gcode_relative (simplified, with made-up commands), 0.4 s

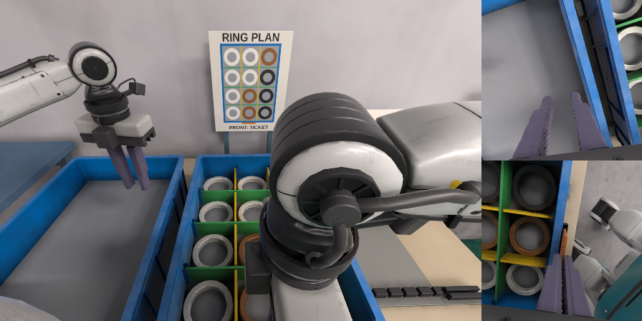R 260 45 962, 0 0 -100, -87 -49 0, 3. L 370 431 955, 0 0 -100, 34 -94 0, 28. Base. Camera 148 41 1291, 72 38 -58, 47 -89 0

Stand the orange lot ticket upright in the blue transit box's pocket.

T1 G91 G1 X-0.2 Y0.1 Z-37.3 A0.0 B0.0 C0.0 S0.1
